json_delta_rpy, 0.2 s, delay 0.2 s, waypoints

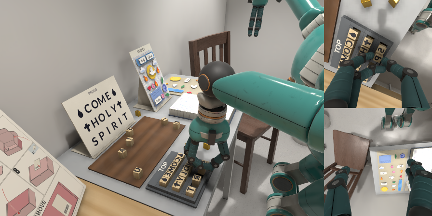R 328 -216 1043, 0 0 -100, 0 100 0, 126, tips 0 -75 146, 12 74 147, -12 74 147. L 325 416 821, 7 -1 -100, -90 -43 -6, 2, tips 0 16 145, 12 -16 147, -12 10 130. Base. Camera 195 842 1223, 43 -77 -47, -88 -47 -4

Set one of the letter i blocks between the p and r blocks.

{"right": {"position": {"x": -0.5, "y": 0.5, "z": -0.4}, "rotation": {"roll": 0.1, "pitch": 0.1, "yaw": 0.0}}, "left": {"position": {"x": 0.4, "y": -0.5, "z": -0.2}, "rotation": {"roll": 0.2, "pitch": 0.4, "yaw": 0.0}, "grip": 0.05, "thumb": {"thumb_x": 0.0, "thumb_y": 4.5, "thumb_z": 0.1}, "index": {"index_x": 0.0, "index_y": -0.5, "index_z": -0.5}, "middle": {"middle_x": 0.0, "middle_y": 0.7, "middle_z": -0.2}}, "base": {"forward": -0.1, "left": -0.1, "turn_left": 0.0}}
